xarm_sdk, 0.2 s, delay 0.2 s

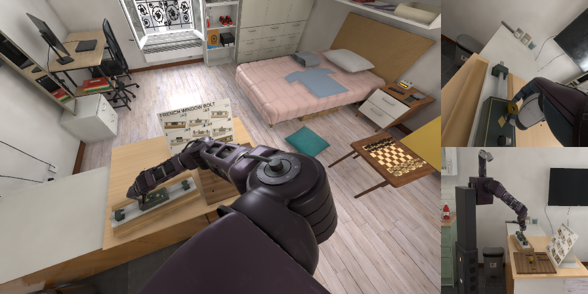R 506 46 110, -1 0 -100, 76 65 -1, 9, tips 11 25 104, 13 56 105, 5 37 54, -8 35 48, -18 34 44. Base. Head -48 55. Camera 101 -56 810, 38 -43 -82, -74 -67 0
arm.set_servo_cartesian([506.2, 46.0, 110.2, -179.5, -0.1, 130.4])
arm.set_gripper_position(92)
arm.move_thumb(11.3, 25.1, 103.8)
arm.move_index(13.3, 56.0, 105.0)
arm.move_middle(5.4, 36.9, 54.2)
arm.move_ring(-8.5, 34.9, 48.4)
arm.move_little(-18.1, 34.1, 43.8)
base.move(0.0, 0.0, 0.0)
head.move(-47.9, 54.9)

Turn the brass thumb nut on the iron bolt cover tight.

arm.set_servo_cartesian([507.2, 45.9, 111.0, -179.6, 0.2, 80.4])
arm.set_gripper_position(0)
arm.move_thumb(17.3, 43.1, 97.8)
arm.move_index(15.9, 37.0, 98.8)
arm.move_middle(5.4, 37.9, 53.2)
arm.move_ring(-8.5, 35.1, 48.0)
arm.move_little(-17.9, 34.3, 43.4)
base.move(0.0, 0.1, 0.0)
